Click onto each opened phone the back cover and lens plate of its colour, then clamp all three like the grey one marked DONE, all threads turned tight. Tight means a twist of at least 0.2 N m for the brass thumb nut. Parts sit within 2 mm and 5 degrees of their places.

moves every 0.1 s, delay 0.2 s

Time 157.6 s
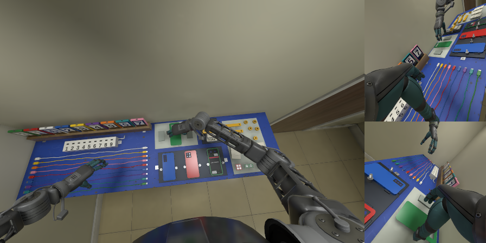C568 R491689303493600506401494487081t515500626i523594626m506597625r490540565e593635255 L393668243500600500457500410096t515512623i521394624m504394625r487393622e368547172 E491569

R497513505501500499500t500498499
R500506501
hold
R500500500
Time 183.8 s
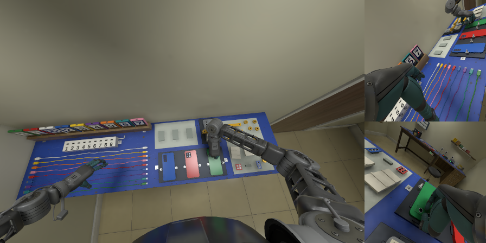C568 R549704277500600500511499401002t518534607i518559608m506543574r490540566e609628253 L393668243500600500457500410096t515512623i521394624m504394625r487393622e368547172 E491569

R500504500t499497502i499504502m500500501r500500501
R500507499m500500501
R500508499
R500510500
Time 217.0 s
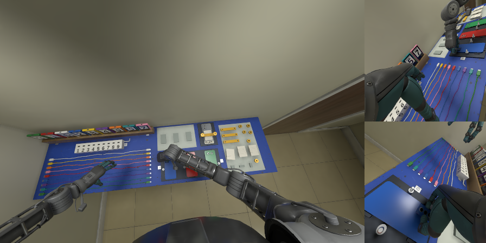C569 R472726268523597504403523490011t518528607i518562606m507545565r490542557e561647234 L393689244500600500456500410096t515512623i521394624m504394625r487393622e364567175 E491569

Ri498511502m500500506r500499505
Rt499495499i498511502m500499507r500499505
Rt499498498m500500505r500499505
R500498499i499502501m500500504r500499504
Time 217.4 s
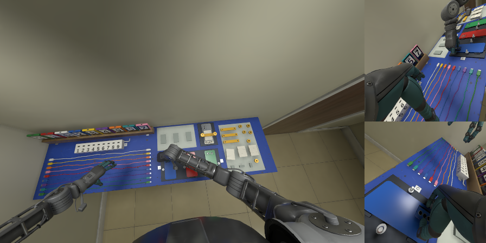C569 R472726268523597504403523490022t517520608i517569606m507544569r490541561e561647234 L393689244500600500456500410096t515512623i521394624m504394625r487393622e364567175 E491569

R500494499i500501501
R500494500t501501499i500498500
Ri500497500r500500501
Rt502502500
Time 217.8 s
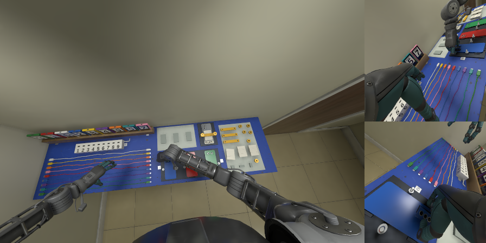C569 R472725268523597504403523490026t516519606i516575608m507544574r490540565e562647234 L393689244500600500456500410096t515512623i521394624m504394625r487393622e364567175 E491569

Ri500498500
hold
Rt500501500
Rt499501500
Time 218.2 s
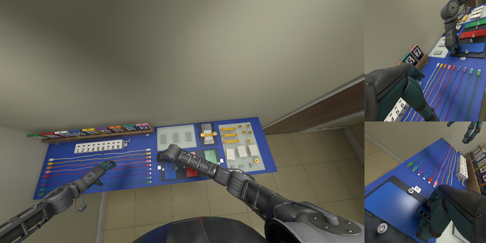C569 R473725268523597504403523490022t518521606i517572608m507544574r490540566e562647234 L393689244500600500456500410096t515512623i521394624m504394625r487393622e364567175 E491569

R500500500499500501500
R499499500498500503500
R499499501496500504500t499500500
R499500501496500505500
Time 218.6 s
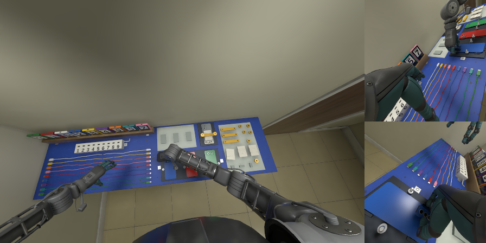C569 R472724268522597504403522490021t517522606i517571608m507544574r490540566e562647234 L393689244500600500456500410096t515512623i521394624m504394625r487393622e364567175 E491569

R499500501496501505500
R499500500496501505500t499500501
R498500500496500505500
R498500501496500505500
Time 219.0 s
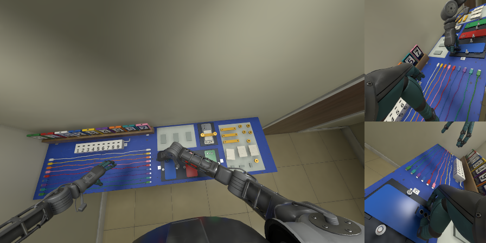C569 R472724268515599498402515489021t517522606i517571608m507544574r490540566e563647235 L393689244500600500456500410096t515512623i521394624m504394625r487393622e364567175 E491569

R499500501496500505500
R499500501496501505500
R499500501496501505500t501500500
R499500501496500505500
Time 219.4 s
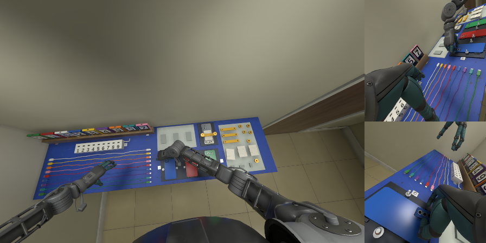C569 R471724268508599492401507489021t516522607i517571608m507544574r490540566e564647235 L393689244500600500456500410096t515512623i521394624m504394625r487393622e364567175 E491569

R499502500497500504500
R500504499
R500505498
R500505499
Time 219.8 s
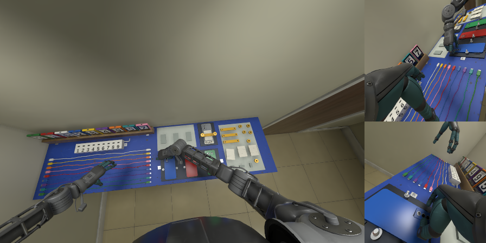C569 R470725268502599487401500489021t517522607i517571608m507544574r490540566e564647235 L393689244500600500456500410096t515512623i521394624m504394625r487393622e364567175 E491569

hold
hold
hold
R501500500502500501500
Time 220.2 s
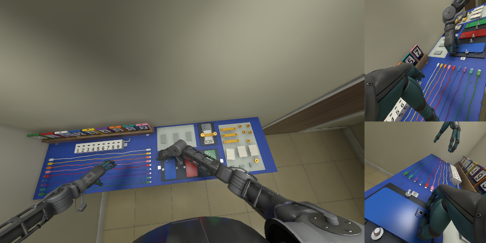C569 R470726267501599487401500489021t517522607i517571608m507544574r490540566e564647235 L393689244500600500456500410096t515512623i521394624m504394625r487393622e364567175 E491569

R501499500504500501500
R503498500506500501500
R503497501507500501500
R503498500507500500500
R502498500505500500500
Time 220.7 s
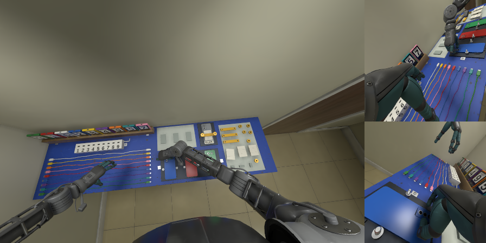C569 R471726268500600492401499489021t517522607i517571608m507544574r490540566e566647234 L393689244500600500456500410096t515512623i521394624m504394625r487393622e364567175 E491569

R501501500
R501505500
hold
R500502500
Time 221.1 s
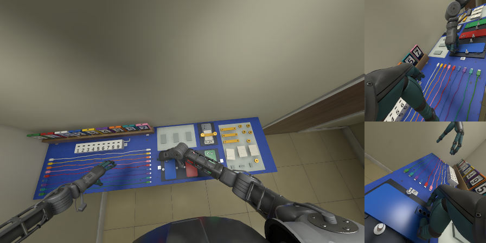C569 R472725268500600499401500489021t517522607i517571608m507544574r490540566e568647232 L393689244500600500456500410096t515512623i521394624m504394625r487393622e364567175 E491569

hold
Rt501505500i501495500
hold
Ri501495500
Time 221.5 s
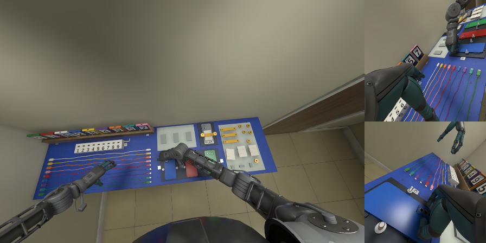C569 R472727268500600499401500489021t517522607i517571608m507544574r490540566e568647232 L393689244500600500456500410096t515512623i521394624m504394625r487393622e364567175 E491569

Rt500503500i500499500
R500500500
hold
Rt500502500
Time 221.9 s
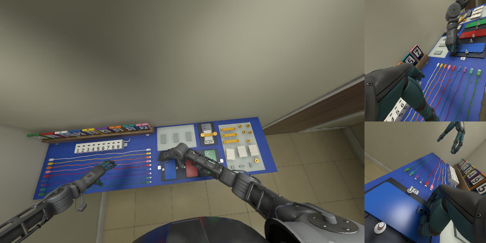C569 R472727268500600499401500489013t517527607i517567608m507544574r490540566e568647232 L393689244500600500456500410096t515512623i521394624m504394625r487393622e364567175 E491569

Rt500503500
hold
Rt500503500
hold
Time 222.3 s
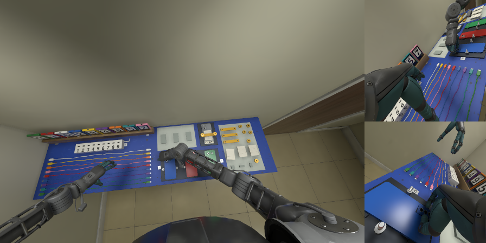C569 R472727268500600499401500489011t517530607i517567608m507544574r490540566e568647232 L393689244500600500456500410096t515512623i521394624m504394625r487393622e364567175 E491569

hold
Rt500498499i500498499
Rt500500498i500495498m500500498r500500498
Rt501501498i501495498m500500497r500500497
Rt501503499m500500497
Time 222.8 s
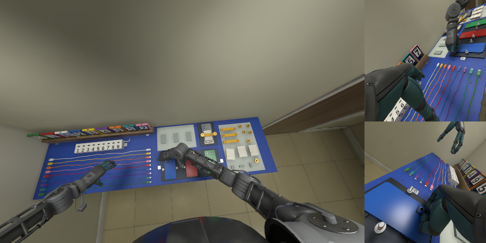C569 R472727268500600499401500489010t517531607i517567608m507544574r490540566e568647232 L393689244500600500456500410096t515512623i521394624m504394625r487393622e364567175 E491569

Rt500504499m500500497r500500497
Rm500500497r500500497
Rm500500497
R500499500t500504498m500500497r500500497
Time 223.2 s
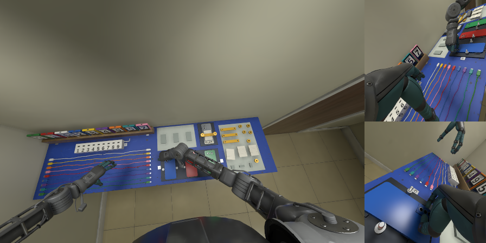C569 R472727268500600499401500489010t518530606i518565607m507544571r490540563e568647232 L393689244500600500456500410096t515512623i521394624m504394625r487393622e364567175 E491569

R500498500
R500498500m500500497r500501498
hold
hold
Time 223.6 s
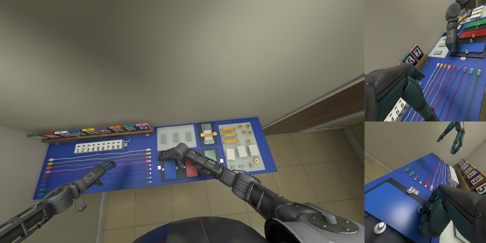C569 R472726268500600499401500489010t517530606i518566607m507544567r490540559e568647232 L393689244500600500456500410096t515512623i521394624m504394625r487393622e364567175 E491569

Rr500501499
hold
R500500500501501500500
R501500500501502500500
R501500499500502500500
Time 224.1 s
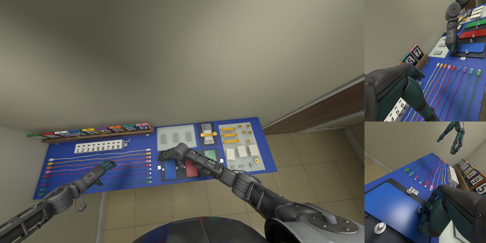C569 R472726268500600499401500490010t517530606i518566607m507544565r490542558e568647232 L393689244500600500456500410096t515512623i521394624m504394625r487393622e364567175 E491569

hold
R501499500500502500500
hold
R502500499500502500500
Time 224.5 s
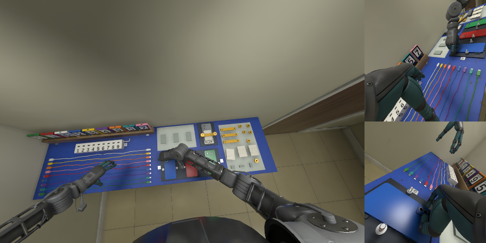C569 R472726268500600500400500492010t517530606i518566607m507544565r490542558e568647231 L393689244500600500456500410096t515512623i521394624m504394625r487393622e364567175 E491569

R501500499500502500500
R501501499
R500502500500501500500
R500502500t500502499i500498499
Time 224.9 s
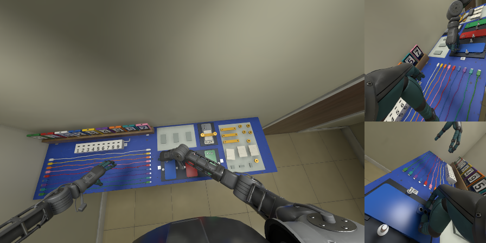C569 R473726268500600500400500495010t517530606i518566607m507544565r490542558e569648230 L393689244500600500456500410096t515512623i521394624m504394625r487393622e364567175 E491569

Rt499500500i500499500
Rt500498500i500502500
Rt500495502i500505500
Rt500493501i500506500m500500502r500499502
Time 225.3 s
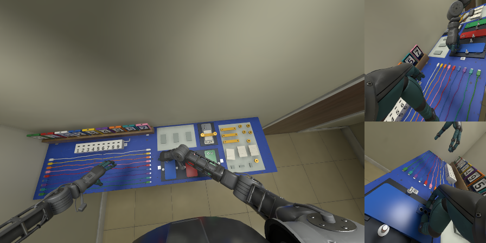C569 R473726268500600500400500496011t517529606i518566607m507544565r490542558e569648229 L393689244500600500456500410096t515512623i521394624m504394625r487393622e364567175 E491569

Ri499504500m500499506r500499505
Rt499497499m500500506r500499506
Rm500500506r500499505
R500498500m500500504r500499504
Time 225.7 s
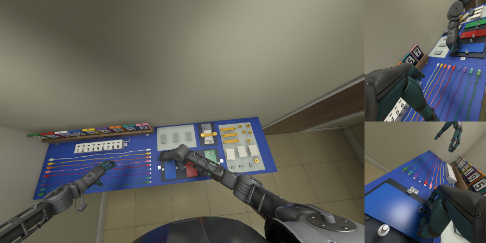C569 R473726268500600500400500496019t517523607i517571607m507543569r490541561e569648229 L393689244500600500456500410096t515512623i521394624m504394625r487393622e364567175 E491569

R500494500
R500494500
hold
R500499500
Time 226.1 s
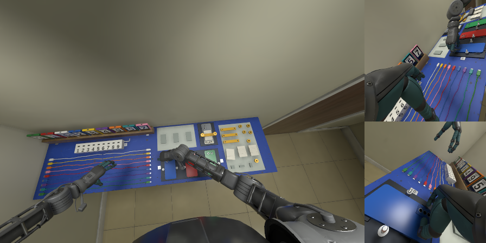C569 R473725268500600500400500496020t516523607i517571607m507543573r490540566e569648229 L393689244500600500456500410096t515512623i521394624m504394625r487393622e364567175 E491569

Rm500500501
hold
R500500500500499500500
R500500500500497500500
R500501500500496500500
R500501500500496500500
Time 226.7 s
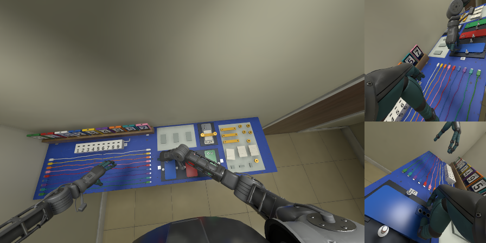C569 R473724268500600500400500495020t516523607i517571607m507543574r490540566e570648229 L393689244500600500456500410096t515512623i521394624m504394625r487393622e364567175 E491569

hold
hold
hold
Rt501512500i501488501
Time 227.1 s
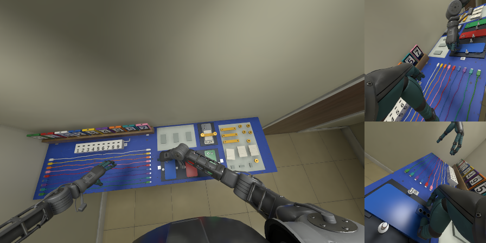C569 R473725268500600500400500490020t516523607i517571607m507543574r490540566e570647231 L393689244500600500456500410096t515512623i521394624m504394625r487393622e364567175 E491569

hold
Ri501489500
Rt500503500i500499499
Rt500499498i501494497m500500498r500500499
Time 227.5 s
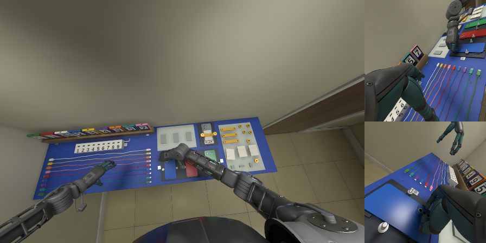C569 R473725268500600500400500490005t517532607i518561609m507543574r490540566e570647231 L393689244500600500456500410096t515512623i521394624m504394625r487393622e364567175 E491569

Rt500496500i500499500m499500500r500501500
Rt501500500
Rt501502500i500500501r500500501
Rt501509495i502491495m500500498r500500498
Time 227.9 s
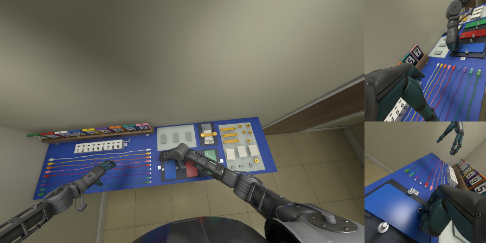C569 R473725268500600500400500490004t517532606i518558607m506543574r490540565e570647231 L393689244500600500456500410096t515512623i521394624m504394625r487393622e364567175 E491569

Rt500502500i500501500m500501500r500499500
R500502500i499502501
R500505500r500500501
R500508500m500500501
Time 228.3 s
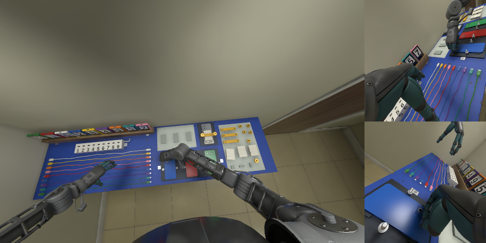C569 R473725268500600500400500490000t518537605i519555606m506543573r490540565e570647231 L393689244500600500456500410096t515512623i521394624m504394625r487393622e364567175 E491569

R500509500i500501500
R501511500
R502513499i499503502
R502513499
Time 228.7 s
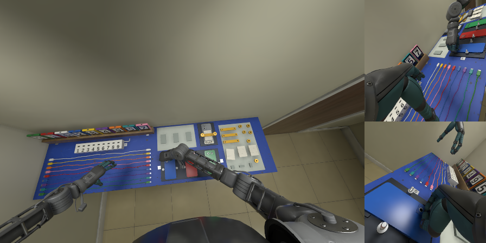C569 R472727268499600500400499490000t518536605i519556606m506544574r490540566e569647231 L393689244500600500456500410096t515512623i521394624m504394625r487393622e364567175 E491569

Rt499498503i498505504
R504510498t498485504i497518504
R505505498t498482505i496521505
R505499498t499483503i497521504
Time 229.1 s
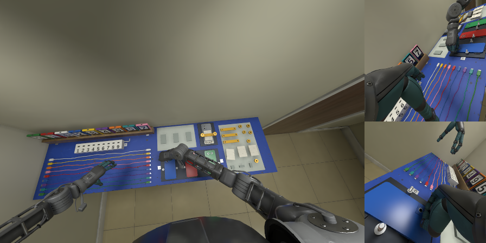C569 R471727268499600500400499490000t518537603i519556604m506544575r490540566e568647231 L393689245500600500456500410096t515512623i521394624m504394625r487393622e364567175 E491569

R505491499t500485504i499506501e505501496
R502486500t501494502i501496499e504500496
R499486500t500502500i501493499
R500491500t500506499
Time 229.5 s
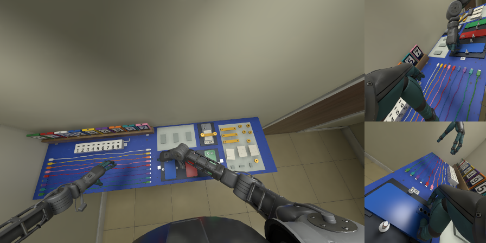C569 R473724268500600500400500490026t516519607i516576609m506544575r490540566e569647231 L393689244501600500456501410096t515512623i521394624m504394625r487393622e364567175 E491569

hold
hold
hold
hold
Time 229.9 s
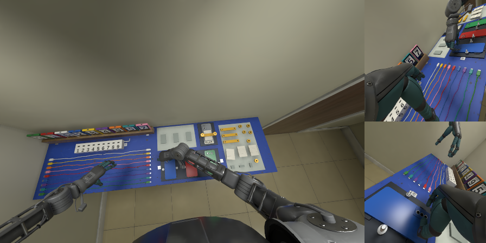C569 R473721268500600500400500490018t517524607i517570608m506544575r490540566e570647230 L393689244500600500456500410096t515512623i521394624m504394625r487393622e364567175 E491569

R501492500500499500500
R503482500
R507471501500497500500
R513465501500495500500t499495500i499506500
R526472503500490500500t499493500
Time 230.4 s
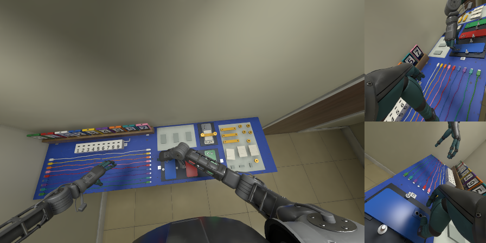C569 R473718268500600500401500489018t517524606i517570608m506544575r490540566e572647230 L393689244500600500456500410096t515512623i521394624m504394625r487393622e364567175 E491569

R538484503500486500500t500494500
R547494504500483500500
R550499504499482500500
R551501504499482500500e532487508
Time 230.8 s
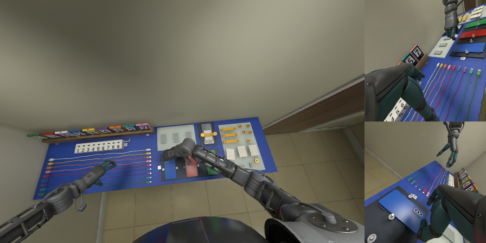C569 R483707268500600501403500476027t516518607i516576608m506544575r490540566e583645234 L393689244501600500456500410096t515512623i521394624m504394625r487393622e364567175 E491569

R550501505500482500500
R550501503500481500500
R551501505500481500500
R551501504499481500500
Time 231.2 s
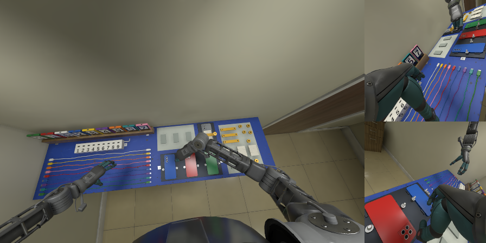C569 R504706270500600501412500452028t516517607i516576608m506544575r490540566e597639237 L393689244501600500456501410096t515512623i521394624m504394625r487393622e364567175 E491569

R550501504499482500500
R550501504500482500500
R551501504500481500500
R551501504500481499500
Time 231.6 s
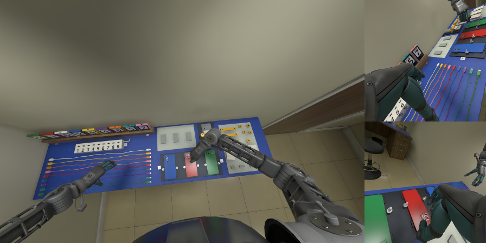C569 R526706271499600500429499430028t516517607i516576608m506544575r490540566e608632240 L393689244501600500456500410096t515512623i521394624m504394625r487393622e364567175 E491569

R550501504500482499500
R550501504500482500500
R550500503500481500500
R550500504500481500500
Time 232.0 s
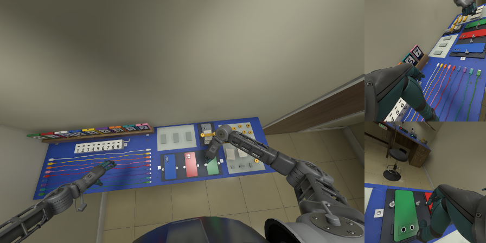C569 R547707273499600500451500413028t516517607i516576608m506544575r490540566e617625242 L393689244501600500456500410096t515512623i521394624m504394625r487393622e364567175 E491569

R550501504500481499500
R549502504500482499500
R546505503500483500500
R536517502500487500500
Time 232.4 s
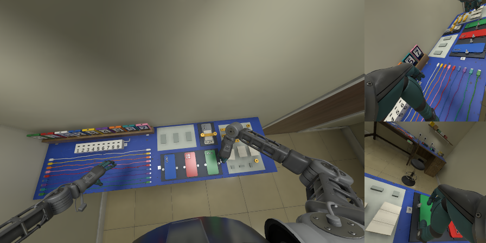C569 R568707275499600500476500403028t516517607i516576608m506544575r490540566e623618242 L393689244501600500456500410096t515512623i521394624m504394625r487393622e364567175 E491569

R525528502500491500500
R513529501500494500500
R506521500
R502511500
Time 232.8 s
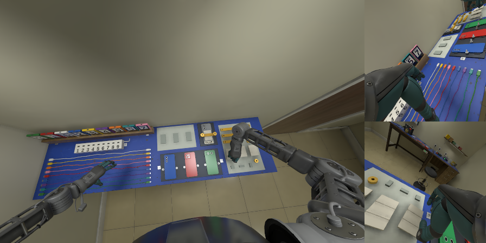C569 R584713276499600500496500400028t516517607i516576608m506544575r490540566e625616243 L393689244500600500456500410096t515512623i521394624m504394625r487393622e364567175 E491569

hold
hold
hold
R500505499501501499500
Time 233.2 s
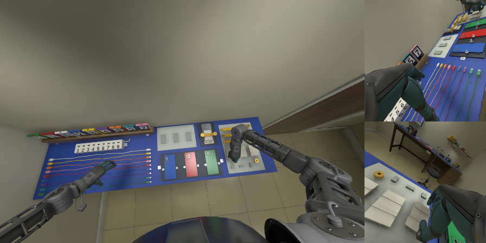C569 R586719276499600500498500400028t516517607i516576608m506544575r490540566e622618243 L393689244500600500456500410096t515512623i521394624m504394625r487393622e364567175 E491569

R501510499
R500513499500501499500
R500514500500501499500
R500512500
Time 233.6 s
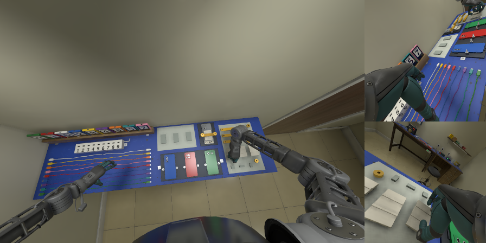C569 R586722276500600500497500400028t516517607i516576608m506544575r490540566e622619243 L393689244500600500456500410096t515512623i521394624m504394625r487393622e364567175 E491569

R500509500
hold
hold
R500502500t500505500i500495500
